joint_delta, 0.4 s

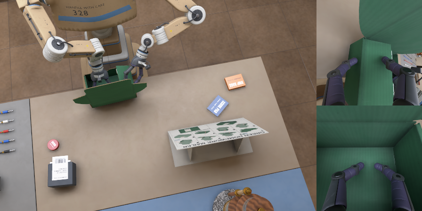R joints 84 -13 -124 94 -72 -45 -67, 396 -42 18, 61 1 -80, 1 -100 -1, 24, tips 0 -21 146, 0 20 146. L joints 51 51 -89 128 -7 -46 -137, 387 115 93, 60 -51 -61, 12 -70 71, 60, tips 0 39 146, 0 -37 147. Torso joints 480. Base. Camera 1040 119 1545, -32 7 -94, 20 98 1

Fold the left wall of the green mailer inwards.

R492504493493525499482501t500499501i500499502 L640385492450138464730499t500499500i500500500 B500500500
